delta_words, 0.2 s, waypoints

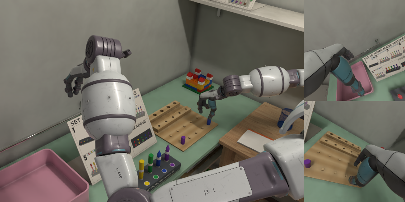R 340 933 1361, 1 100 0, -58 1 82, 28, tips 21 25 153, 22 92 155, 8 54 92. L -192 584 908, 0 100 0, 77 0 -64, 119, tips 22 14 152, 30 -130 154, 6 -130 154. Base. Camera 1050, 3 54 84, 100 -6 0

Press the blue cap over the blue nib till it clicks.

R right 28 down 14 away 36 tipaway 0 open 1t500500500i499500500m500500500 L down 1 tipaway 0 B500500500
